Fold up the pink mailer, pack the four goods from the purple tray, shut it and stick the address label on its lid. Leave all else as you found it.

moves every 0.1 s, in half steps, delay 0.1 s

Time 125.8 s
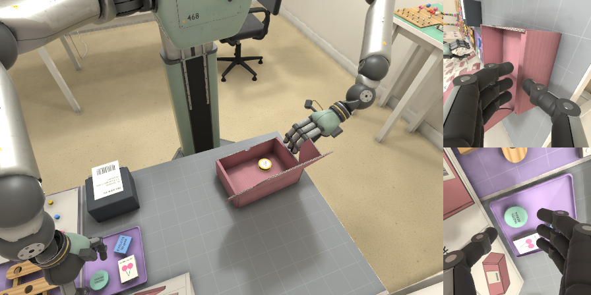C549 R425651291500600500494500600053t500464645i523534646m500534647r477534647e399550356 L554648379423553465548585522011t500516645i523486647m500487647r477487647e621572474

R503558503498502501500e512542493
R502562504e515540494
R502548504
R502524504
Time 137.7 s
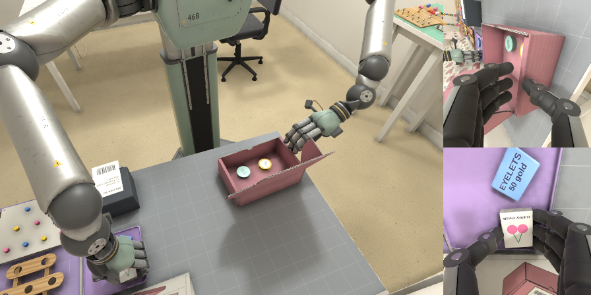C549 R441664296500600500591500541036t500473644i523527646m500527646r477526646e406557353 L554648379423553465548585522011t500516645i523486647m500487647r477487647e621573474

R500466500
R501442502
R500432504
R500452504
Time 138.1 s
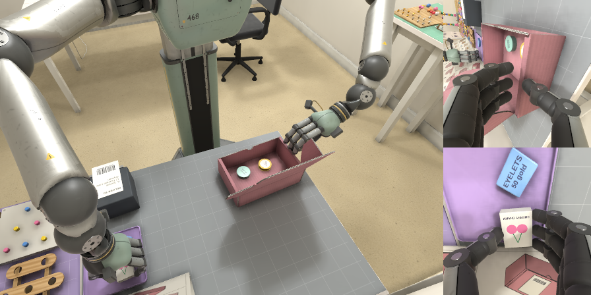C549 R441655296500600500591500541036t500473644i523526646m500527646r477526647e403552354 L554648379423553465548585522011t500516645i523486647m500487647r477487647e621572474

hold
hold
hold
R502458506
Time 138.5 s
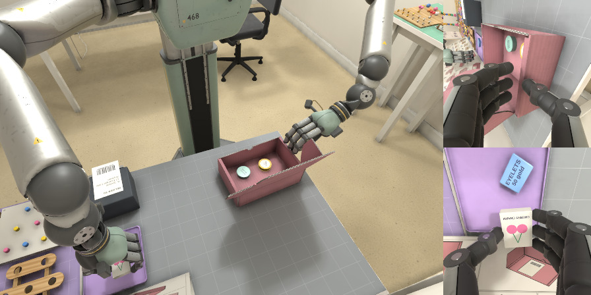C549 R441651296500600500591500541036t500473644i523526646m500527646r477526647e403551354 L554648379423553465548585522011t500516645i523486647m500487647r477487647e621572474

R510420513
R531428537e489464509
R551466563499500498500e490480507
R564490579497500499500e493494503
